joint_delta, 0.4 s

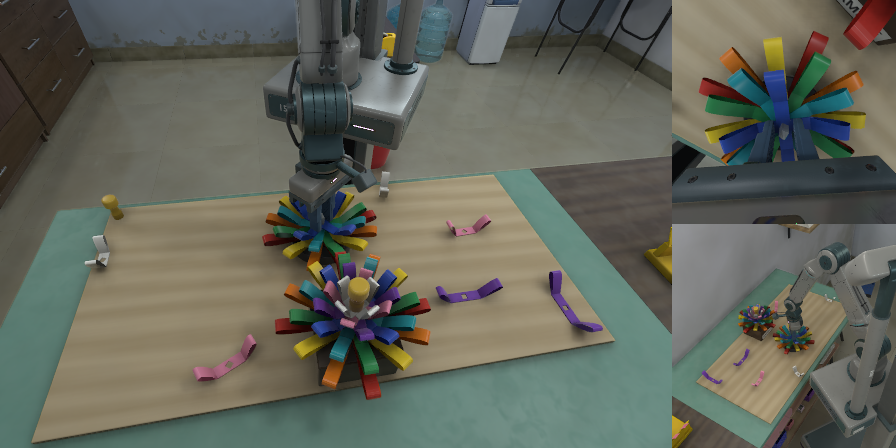R joints -13 34 9 122 -11 25 -44, 454 148 72, 0 1 -100, 96 -28 0, 23. Torso joints 593. Base. Camera 866 318 545, -64 -22 -74, -36 93 4

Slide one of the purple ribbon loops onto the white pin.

R504467516493506541491500 B500500500
